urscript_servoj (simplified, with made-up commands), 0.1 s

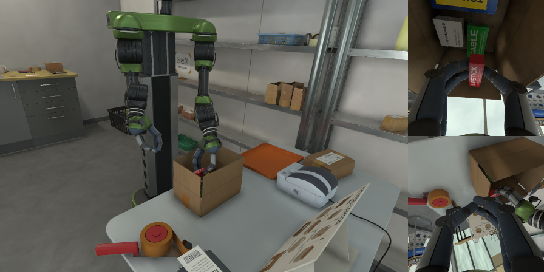R joints 13 4 135 -11 -106 -105, 509 -274 257, 45 38 -81, -20 92 33, 0, tips 0 -4 145, 12 4 146, -12 6 146. L joints -32 26 87 -15 -71 -131, 616 -120 167, 6 -34 -94, 98 19 0, 20, tips 0 19 145, 12 -18 146, -12 -18 146. Torso joints 558. Base. Camera 1298 -577 666, -76 52 -39, 55 84 4
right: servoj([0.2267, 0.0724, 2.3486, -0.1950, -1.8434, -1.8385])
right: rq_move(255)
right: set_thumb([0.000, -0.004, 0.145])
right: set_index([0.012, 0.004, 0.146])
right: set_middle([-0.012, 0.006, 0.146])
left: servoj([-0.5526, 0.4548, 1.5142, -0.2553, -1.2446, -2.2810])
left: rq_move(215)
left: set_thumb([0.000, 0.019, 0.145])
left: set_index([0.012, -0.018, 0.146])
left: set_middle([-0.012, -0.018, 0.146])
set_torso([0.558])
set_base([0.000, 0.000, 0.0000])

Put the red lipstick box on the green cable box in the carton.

right: set_thumb([0.000, -0.003, 0.144])
right: set_index([0.012, 0.002, 0.145])
left: servoj([-0.5527, 0.4162, 1.3956, -0.2745, -1.0897, -2.2348])
left: rq_move(245)
left: set_thumb([0.000, 0.011, 0.142])
left: set_index([0.012, -0.011, 0.144])
left: set_middle([-0.012, -0.012, 0.144])
set_base([0.000, 0.000, 0.0003])
